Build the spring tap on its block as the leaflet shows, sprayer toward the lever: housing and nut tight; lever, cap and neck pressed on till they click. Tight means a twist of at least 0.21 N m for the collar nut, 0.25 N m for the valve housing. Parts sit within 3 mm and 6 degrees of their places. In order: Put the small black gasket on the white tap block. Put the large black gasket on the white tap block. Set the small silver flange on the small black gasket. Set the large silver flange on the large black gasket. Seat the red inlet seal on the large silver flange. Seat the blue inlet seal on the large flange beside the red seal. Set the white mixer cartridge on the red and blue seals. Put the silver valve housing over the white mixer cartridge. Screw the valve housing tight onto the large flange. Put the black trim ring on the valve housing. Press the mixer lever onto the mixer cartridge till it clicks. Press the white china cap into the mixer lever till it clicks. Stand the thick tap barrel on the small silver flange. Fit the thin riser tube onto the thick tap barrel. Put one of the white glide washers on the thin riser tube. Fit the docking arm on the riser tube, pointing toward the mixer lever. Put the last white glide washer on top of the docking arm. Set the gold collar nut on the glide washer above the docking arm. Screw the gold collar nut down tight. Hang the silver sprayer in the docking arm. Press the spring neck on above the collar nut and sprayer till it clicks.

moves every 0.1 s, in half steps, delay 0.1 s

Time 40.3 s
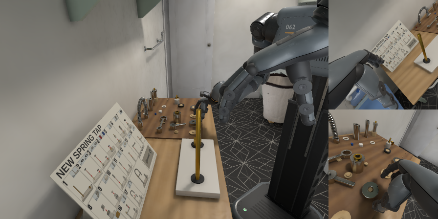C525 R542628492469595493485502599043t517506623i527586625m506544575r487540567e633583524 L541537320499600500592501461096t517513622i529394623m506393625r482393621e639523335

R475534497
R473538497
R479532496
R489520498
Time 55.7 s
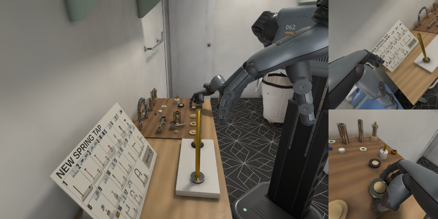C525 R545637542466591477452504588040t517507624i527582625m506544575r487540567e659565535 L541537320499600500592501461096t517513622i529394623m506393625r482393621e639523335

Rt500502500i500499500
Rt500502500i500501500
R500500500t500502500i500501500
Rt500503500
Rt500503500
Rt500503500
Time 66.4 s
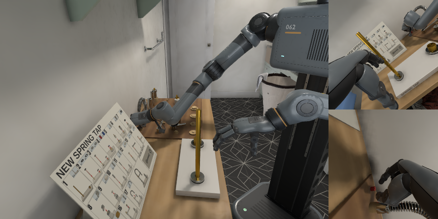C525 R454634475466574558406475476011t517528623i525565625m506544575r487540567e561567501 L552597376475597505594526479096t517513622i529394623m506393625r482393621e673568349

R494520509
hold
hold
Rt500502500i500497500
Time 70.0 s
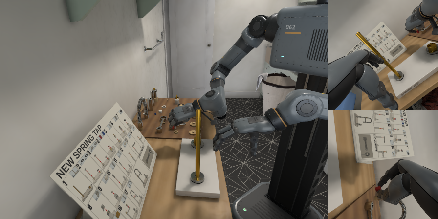C525 R510616447451574546416475452000t516534623i524556625m506544565r487541559e577574523 L552597376475597506594526479096t517513622i529394623m506393625r482393621e673568349

R586510447502488500500e517518481
R582510452502488500500e514516479
R577510455500490500500t503506499r500501499e516518479
R555520467500494500500
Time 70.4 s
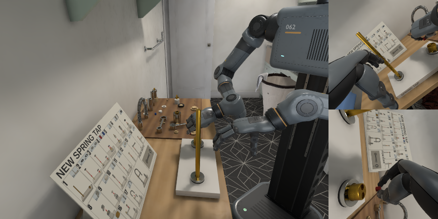C525 R528618435447574542421475444000t516534623i524556625m506544565r487541558e581578519 L552597376475597506594526479096t517513622i529394623m506393625r482393621e673568349

R529526482500496500500
R511518494
hold
hold
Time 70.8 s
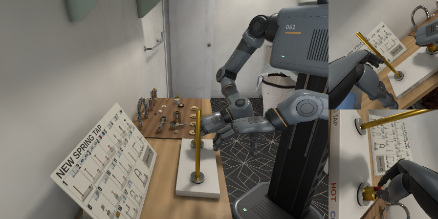C525 R532622433446574541422475443000t517533624i524556625m506544565r487542558e583580517 L552597376475597506594526479096t517513622i529394623m506393625r482393621e673568349

hold
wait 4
R500502500
R500506500
R502508500
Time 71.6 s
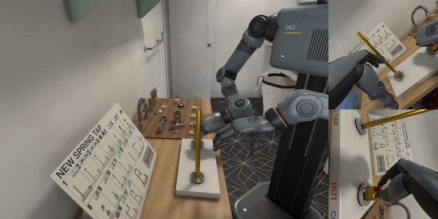C525 R532622433446574541422475443000t517533624i524556625m506544565r487542558e583580517 L552597376475597506594526479096t517513622i529394623m506393625r482393621e673568349

hold
hold
hold
Rt501503499i500496499
Rt500499500i500499500
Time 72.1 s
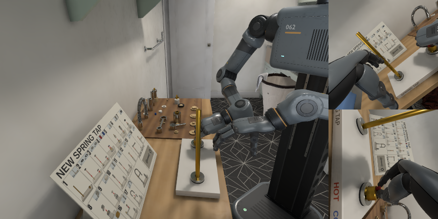C525 R532623433446574541422475443000t517533623i524556625m506544565r487542558e583580517 L552597376475597506594526479096t517513622i529394623m506393625r482393621e673568349

Ri500501500
Rt500498500i500501499
Rt500497500i500502499
Rt500496500i500503499
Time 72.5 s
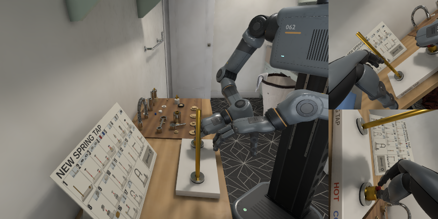C525 R532623433446574541422475443002t516533623i524558625m506544565r487542558e583580517 L552597376475597506594526479096t517513622i529394623m506393625r482393621e673568349

Rt501489501i501511500m500500504r500499503
Rt501487500i501509500m500500506r500499505
Rt501486500m500500506r500498506
Rt502487501m500500505r500499505
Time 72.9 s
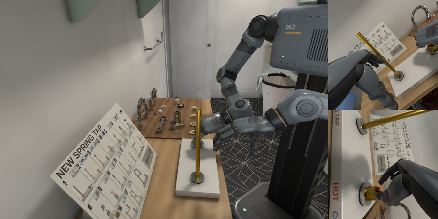C525 R532623433446574541422475443011t516528622i525567625m506544570r487541561e583580517 L552597376475597506594526479096t517513622i529394623m506393625r482393621e673568349

Rt502489501m500500504r500499504
R500504502t503491501r500500503
Rt503492501i500499500
Rt504492502
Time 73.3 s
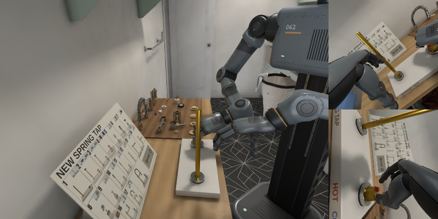C525 R532622433446574541422475443017t515523622i525568625m506544574r487540566e583580517 L552597376475597506594526479096t517513622i529394623m506393625r482393621e673568349

hold
hold
Rt504493502
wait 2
R508490498t505493501
R512472500500502500500t503499501i500498500
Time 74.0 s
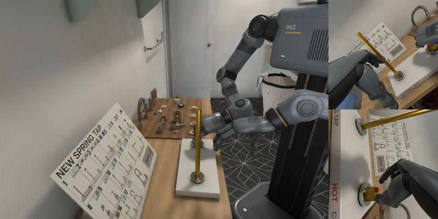C525 R533622433446574541422475443018t517522624i525567625m506544575r487540567e583580517 L552597376475597506594526479096t517513622i529394623m506393625r482393621e673568349

R496460521496510499500t499506499
R477464551493520495500t498512498i500495499m500500498r500500498
R461474575493526495500t498508499i500499500m500500501r500500501e501486536
R453484584493528495500t499504499i500498499m500499500r500500499e502482540
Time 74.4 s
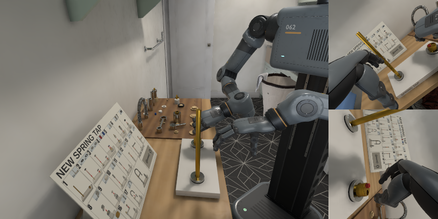C525 R530615440453577543416475452012t518526623i525564624m506544574r487540566e584578523 L552597376475597506594526479096t517513622i529394623m506393625r482393621e673568349

R450490587493528493500t499500500i500502500m500500501r500500501e506484540
R450492587493530493500t500501500i500499500e509484537
R450494587491530496500t500504499i499495499m500500498r500500498e509484535
R452494587489530496500t500505499m500500497r500500497e508484533
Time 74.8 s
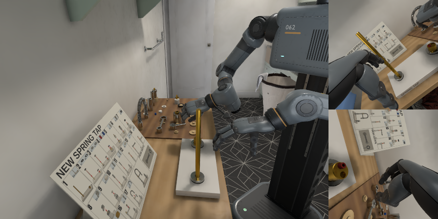C525 R519613460467582548406477473010t517528623i525564624m506544575r487540566e586575531 L551597376475597506594526479096t517513622i529394623m506393625r482393621e673568349

R452496587489530496500t500499501i500502501m500500501r500500501
R450498587491530496500t500497501r500500502
R450498589491530498500t500497501
R450496589489530498500e504488520
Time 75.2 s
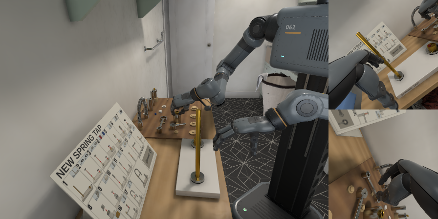C525 R509613479481586547402480498009t517528624i525564625m506544575r487540566e588572537 L552597376475597506594526479096t517513622i529394623m506393625r482393621e673568349

R450498587487530498500e501486516
R450498587490530500500e500490512
R452504589490530500500e498494509
R452510589488530500500e496496503
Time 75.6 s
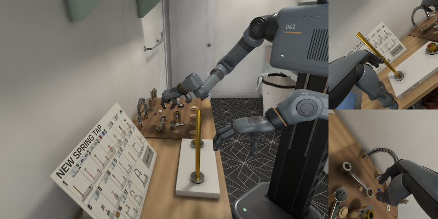C525 R498613499493591542404482522010t517528624i525564625m506544575r487540567e588570540 L552597376475597506594526479096t517513622i529394623m506393625r482393621e673568349

R451520585488530502500e493498497
R452530580490528502500e486500490
R456540576490528502500e483502485
R458546567491524504500
